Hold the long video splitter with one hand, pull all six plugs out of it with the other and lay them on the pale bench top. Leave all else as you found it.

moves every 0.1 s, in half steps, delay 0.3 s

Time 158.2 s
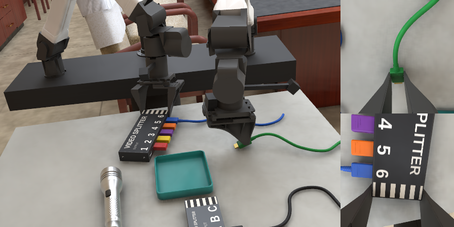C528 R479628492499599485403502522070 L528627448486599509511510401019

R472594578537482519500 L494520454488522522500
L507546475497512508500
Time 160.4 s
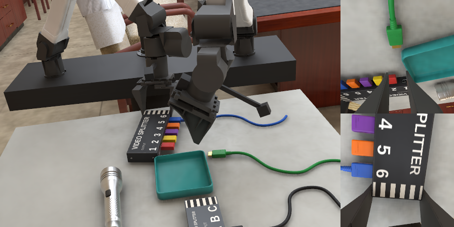C528 R482627490501598482401504513070 L498618445448585510483501401027

L473502513500498498500
hold
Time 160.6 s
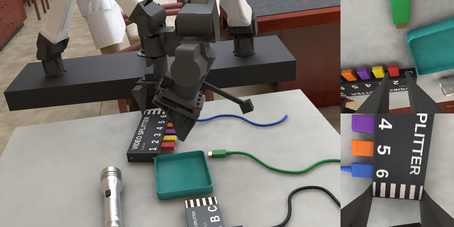C528 R482627490501598482401504513070 L492619448448585509485502401027

hold
hold
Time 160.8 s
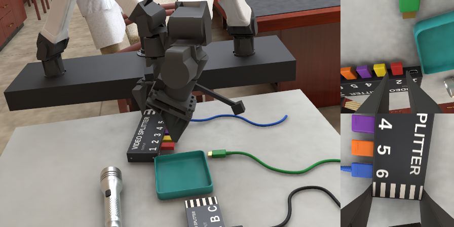C528 R482627490501598482401504513070 L489621450449585510485503401027

R461594568537492521500 L492510499500500502500
R452596563535500520500 L486526499501500504500
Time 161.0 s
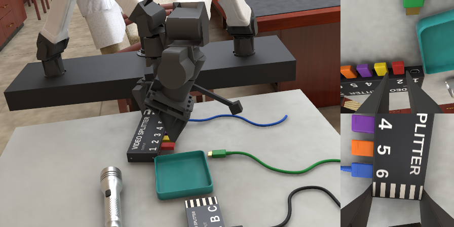C528 R482627490501598482401504513070 L489621450449585510485503401027

R453596561 L479538502504500503500
L478546508506500501500
R452596563 L484544511
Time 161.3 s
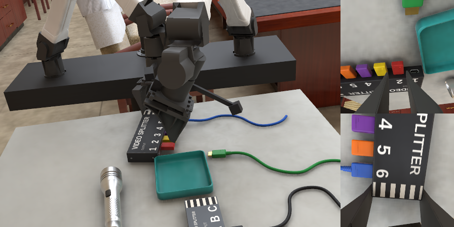C528 R482627490501598482401503514070 L488621449448585510485502401027

L488534510506500499485
L492524509
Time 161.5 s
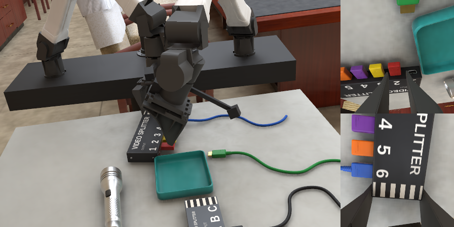C528 R482627490501598482401503514070 L487624449447584510485502401027

hold
hold
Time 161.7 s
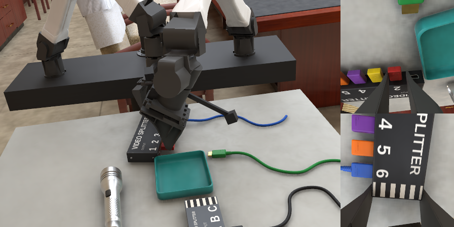C528 R482627490501598482401504514070 L486626450448585511486504401019

hold
L491520503502502500490
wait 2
R355598584543526552500 L565518499502492478500
R274600602551548580500 L638518498504484454500
R266602606552550583500 L711520501507476428500
R291596601549544576500 L762514498507472414500
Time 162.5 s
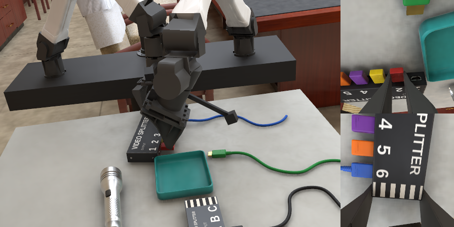C528 R481627490500598482401503515070 L487626450448585511486504401019

R373578573536522547500 L728474486504482454500
R457560547525492519500 L603428480499504530500
